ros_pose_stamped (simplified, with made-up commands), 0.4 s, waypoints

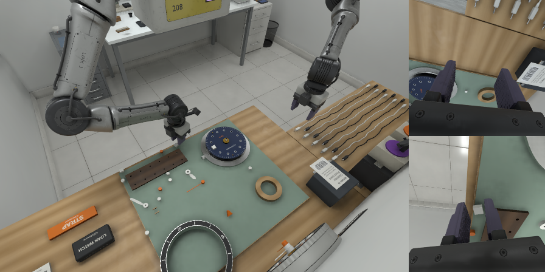R 205 -166 51, 0 0 -100, 95 30 -1, 25. L 450 248 191, 0 1 -100, 100 9 0, 60. Base. Camera 736 -409 756, -52 37 -77, 56 83 2
right_pose: {position: {x: 0.2050, y: -0.1662, z: 0.0509}, orientation: {x: -0.590, y: -0.807, z: 0.003, w: 0.000}}
right_gripper: {position: 0.0248}
left_pose: {position: {x: 0.4504, y: 0.2476, z: 0.1911}, orientation: {x: -0.676, y: -0.737, z: -0.001, w: 0.003}}
left_gripper: {position: 0.0600}
base: {forward: 0.0000, left: 0.0000, turn_left: 0.000}

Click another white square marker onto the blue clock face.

right_pose: {position: {x: 0.2050, y: -0.1663, z: 0.0297}, orientation: {x: -0.590, y: -0.807, z: 0.003, w: 0.000}}
